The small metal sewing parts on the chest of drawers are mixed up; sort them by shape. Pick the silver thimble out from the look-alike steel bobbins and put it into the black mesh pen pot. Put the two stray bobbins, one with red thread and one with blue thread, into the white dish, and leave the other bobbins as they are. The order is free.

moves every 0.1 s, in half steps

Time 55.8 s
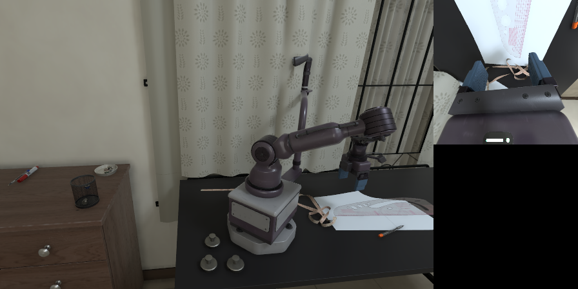C522 R637620460504600506525505403078e605542395

R486394529512484489460
R486394529512482486463
R482396527512482486500
R480396526511482485500
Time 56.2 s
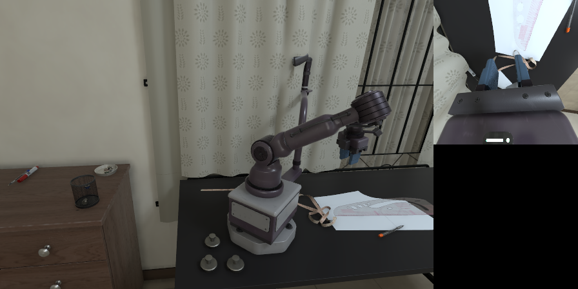C522 R633597465512598516538510408034e597532392

R479396524512482484500e463472483
R475394523512484484500e463476480
R472394520511484482500e461478481
R471396518512484481500
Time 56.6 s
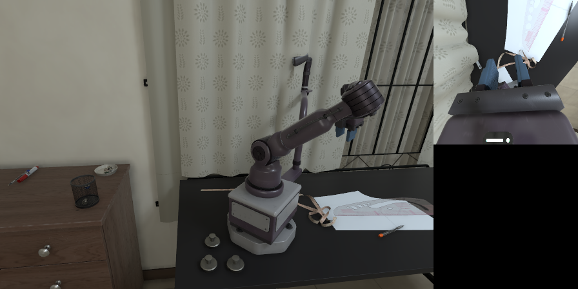C522 R628575470523594526550511414034e589526389

R468398518512484481500
R464398517514484482500
R458398516514484482500
R451402515516484482500
